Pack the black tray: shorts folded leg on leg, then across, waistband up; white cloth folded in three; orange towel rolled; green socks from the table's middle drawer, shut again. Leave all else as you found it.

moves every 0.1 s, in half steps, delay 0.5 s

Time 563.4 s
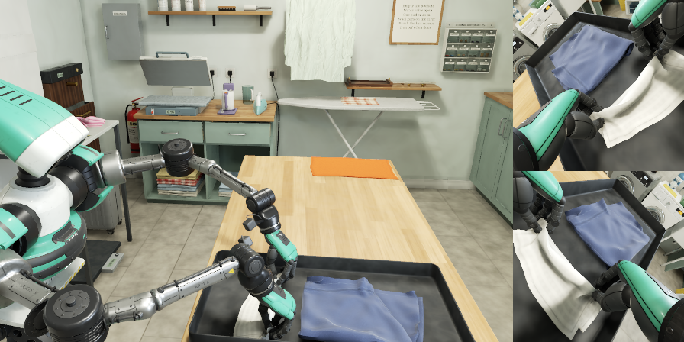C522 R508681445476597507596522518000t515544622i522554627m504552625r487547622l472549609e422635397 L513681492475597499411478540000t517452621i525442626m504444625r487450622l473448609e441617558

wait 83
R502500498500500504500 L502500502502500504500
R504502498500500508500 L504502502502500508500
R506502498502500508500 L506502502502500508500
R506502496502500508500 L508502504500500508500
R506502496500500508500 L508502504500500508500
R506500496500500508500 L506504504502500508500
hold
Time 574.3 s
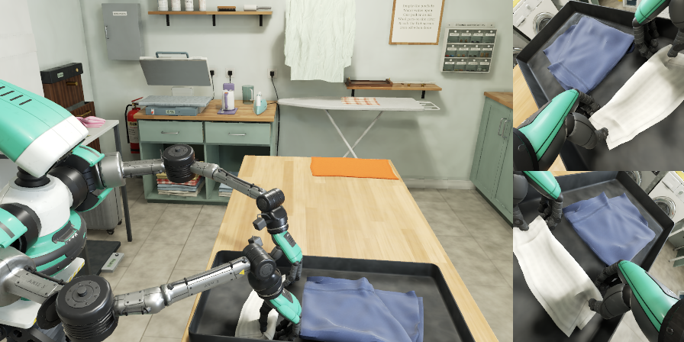C522 R509681444468594508593530518023t515528625i521566625m504565625r487566621l472567609e424634403 L515682493467594500414469540022t515472624i521434625m504434625r487434622l472432609e442619552

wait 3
R506494500500500496500 L506494500498500496500
R514488498498500490500 L512488500498500490500
R516480498498500484500 L516480502498500484500
R514474498498500482500 L514474502498500482500
R510470498498500480500 L510468504498500480500
R506468498498500478500 L506466504498500480500
R502466496498500478500 L504466506498500478500
R500464498498500480500e484488468 L500466504498500480500e486472532
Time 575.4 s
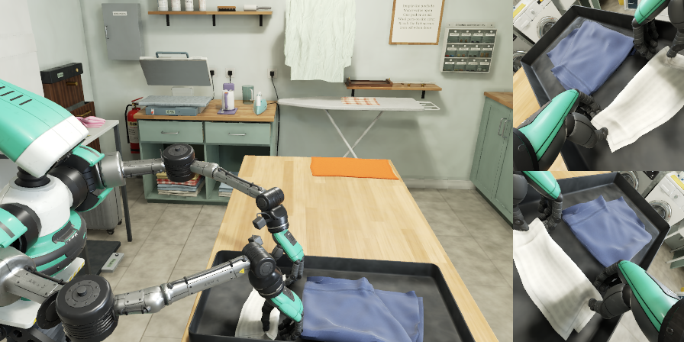C522 R512680444473596507595525518023t515528625i521566625m504565625r487566621l472567609e424634402 L517680493472596499412475540022t515472624i521434625m504434625r487434622l472432609e442618553

R498464498498500482500 L498464506496500482500
R496466496498500484500 L498464508496500484500
R492464496500500486500 L494464510498500484500
R488464496500500488500 L490464510498500486500
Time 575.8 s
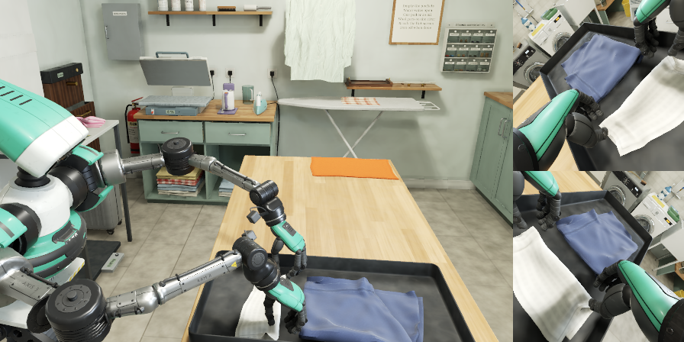C522 R514673443488599505598511518023t515528625i521566625m504565625r487566621l472567609e422633397 L520674494486599498409488540022t515472624i521434625m504434625r487434622l472432609e440615560

R484462496500500488500 L486462512498500488500
R480462496500500488500 L482462516498500490500
R474462496500500488500 L476462516498500490500
R470464496500500490500 L472462518498500490500e476478534
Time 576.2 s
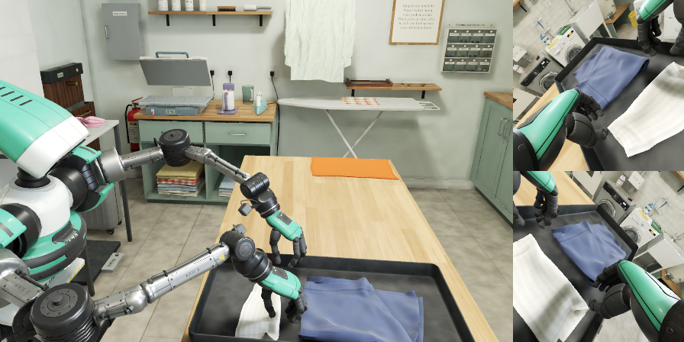C522 R514666443500600504598500517023t515528625i521566625m504565625r487566621l472567609e419631391 L520667495499600496408500540022t515472624i521434625m504434625r487434622l472432609e438610566

R468462496500500490500 L470462520498500488500
R466462496500500490500 L470462520498500488500
R470470496498500490500 L472470518500500492500
R478480498 L480478512500500494500
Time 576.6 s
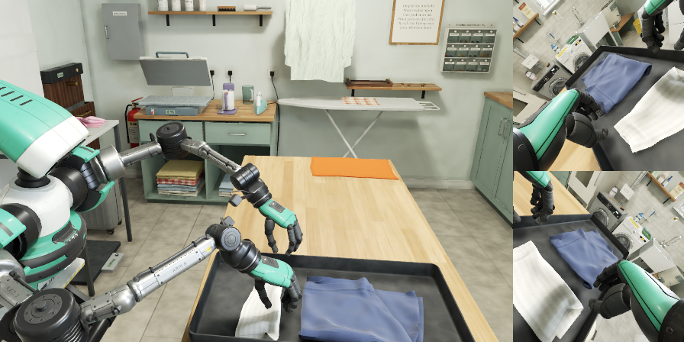C522 R510659442508600504598491517023t515528625i521566625m504565625r487566621l472567609e415629386 L517659498507600494409509540022t515472624i521434625m504434625r487434622l472432609e434607573

R490490498500500498500 L490488506
hold
hold
hold
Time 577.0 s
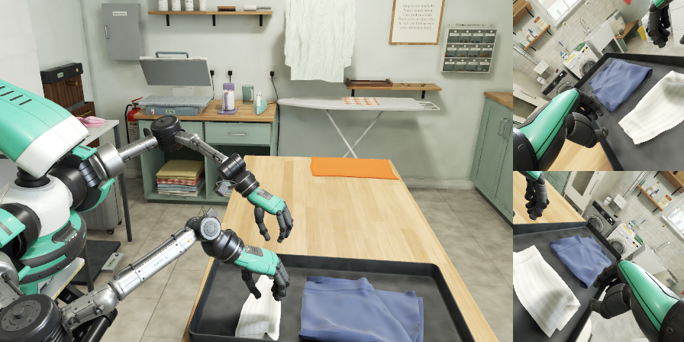C522 R504651441516599503597483517023t515528625i521566625m504565625r487566621l472567609e410628381 L511652502515599493410516540022t515472624i521434625m504434625r487434622l472432609e428603581

hold
R486506514500502504500 L494500506
R472514528500506508500 L490500512
R461524545498510514500 L486500520
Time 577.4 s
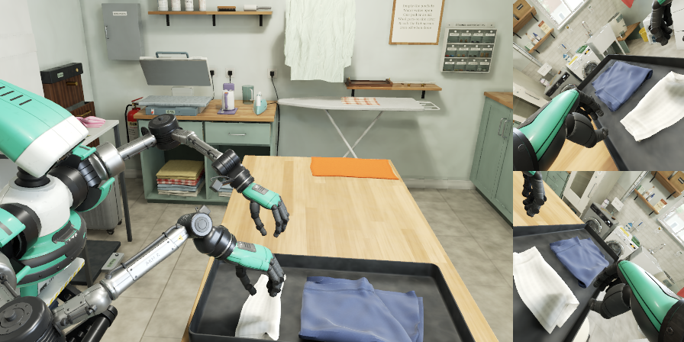C522 R503650441517598503597483517023t515528625i521566625m504565625r487566621l472567609e409628380 L510650502516598493410518540022t515472624i521434625m504434625r487434622l472432609e427603582

R457532551498512516500e518496520 L484498526
R457540553498512518500 L482498530
R461544545498514520500 L482498530
R466548536498514520500 L482500528
R474550530498514520500 L482500528
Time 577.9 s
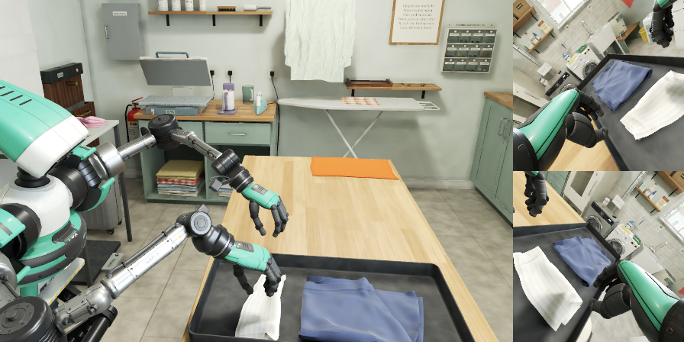C522 R499652444514599503598486514023t515528625i521566625m504565625r487566621l472567609e410628381 L509651504516598493410517540022t515472624i521434625m504434625r487434622l472432609e426603584

R482554522498512518500 L482500530
R488554516498512518500 L482500530
R492558508500510512500 L484498530
R498560502500506508500e502516506 L484498528
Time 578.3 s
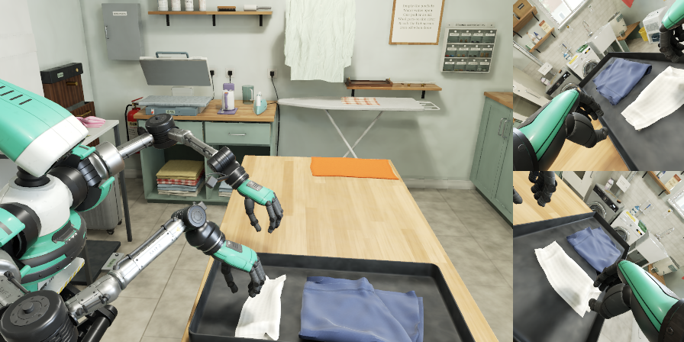C522 R490661454501600501600499505023t515528625i521565625m504565625r487566621l472567609e415629386 L505650510516598493410518540022t515472624i521435625m504434625r487434622l472432609e422605590

R500552498 L488498524
R500536500 L490500518
R498520500
hold
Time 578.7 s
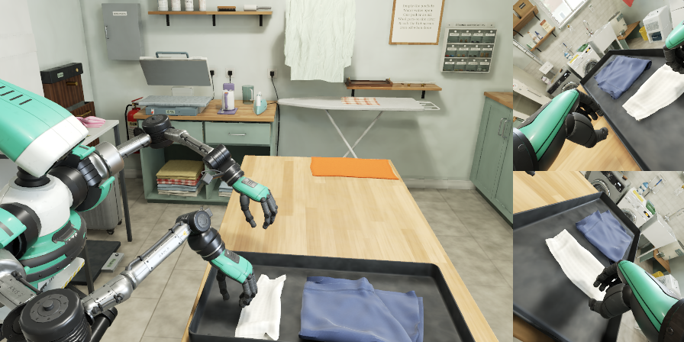C522 R486672458488599501599512496023t515528625i521565625m504565625r487566621l472567609e418633390 L502651516516598493410518540022t515472624i521434625m504434625r487434622l472432609e417607595

hold
hold
R500500500
R500502500
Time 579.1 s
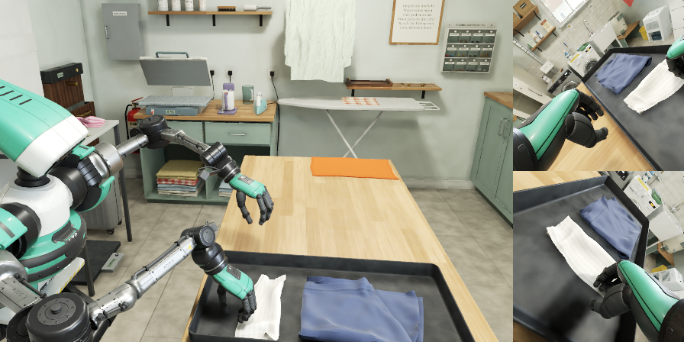C522 R486681458486599501599514495023t515528625i521565625m504565625r487566621l472567609e417635391 L500650520516598493410518540022t515472624i521434625m504434625r487434622l472432609e414608598

R500504500
R500504500
hold
hold
hold
